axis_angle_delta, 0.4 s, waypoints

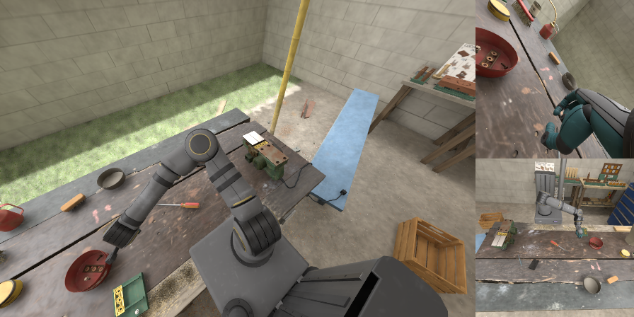R 379 312 918, 3 -9 -100, 96 29 0, 8, tips 15 24 90, 15 54 91, 5 36 63. Base. Head -38 52. Camera -1 112 1559, 49 -39 -78, -62 -78 0

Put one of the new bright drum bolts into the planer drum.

position: -14.3 9.1 -2.2; rotation: 0.09 0.07 0.99 27.8; thumb: 0.0 0.0 0.0; index: 0.0 0.0 -0.1; middle: 0.0 0.0 0.0
head: 0.1 0.0
